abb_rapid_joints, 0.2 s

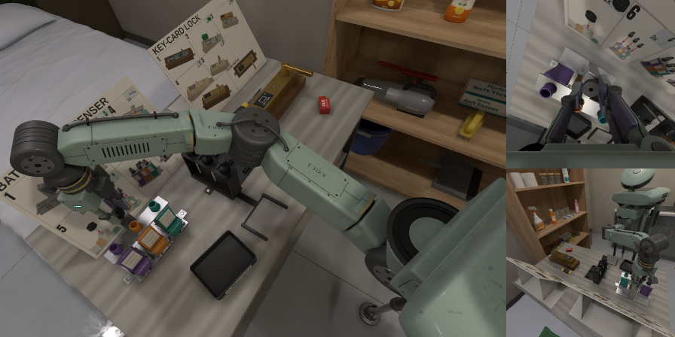R joints -8 105 -79 62 98 -106 -158, 700 402 942, 0 0 -100, 77 -64 0, 26. Torso joints 566. Base. Camera 258 271 1509, 48 -28 -83, -61 -79 -9
MoveAbsJ [-8.3,104.6,-79.0,61.9,98.1,-106.4,-157.7], vmax, fine, tool0;
g_MoveTo 25.6;
Set_torso [566.0];
Set_base [0.0,0.0,0.0];

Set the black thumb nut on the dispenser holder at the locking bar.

MoveAbsJ [-7.9,103.8,-79.1,62.7,97.7,-105.8,-157.4], vmax, fine, tool0;
g_MoveTo 20.5;
Set_base [0.0,-0.2,0.0];
